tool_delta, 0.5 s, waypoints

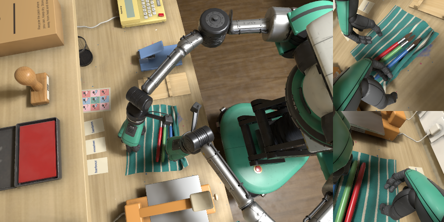R -98 872 212, 7 99 14, -44 15 -88, 34, tips 15 22 124, 24 71 125, 6 71 125, -10 40 66, -22 39 59. L 64 860 176, 37 93 -3, 93 -37 -7, 34, tips 15 -23 124, 24 -71 125, 6 -73 125, -10 -40 66, -22 -39 60. Base. Camera 1651, 0 94 35, 100 0 0

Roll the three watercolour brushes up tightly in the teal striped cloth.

R500499503501500500501t500500500i500502501m501500501r500500500l500500499 L504534514499500500501t500500500i501500500m500501500r500500500l500500500 B500500500
